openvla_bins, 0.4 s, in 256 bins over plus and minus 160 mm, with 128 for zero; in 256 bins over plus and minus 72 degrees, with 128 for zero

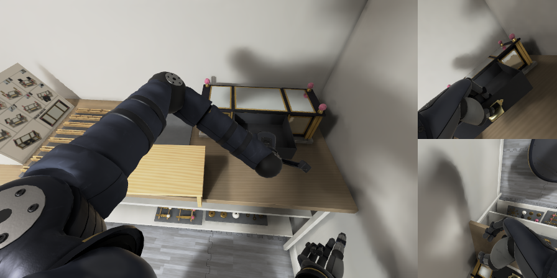R 309 248 450, 68 -55 49, 12 74 66, 30, tips 15 24 124, 24 69 125, 6 69 125, -10 40 66, -21 39 59. L 208 40 708, 9 35 93, -21 92 -32, 1, tips 16 -37 124, 25 -54 125, 6 -50 125, -10 -43 56, -22 -42 51. Base. Head 34 46. Camera 672, 0 -69 -72

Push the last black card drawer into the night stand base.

128 128 128 128 128 128 80 128 128 128 128 128 128 128 128 128 128 128 128 128 128 128 129 121 129 126 128 128 0 128 128 128 128 128 128 128 128 128 128 128 128 128 128 128 128 128 128 128 128
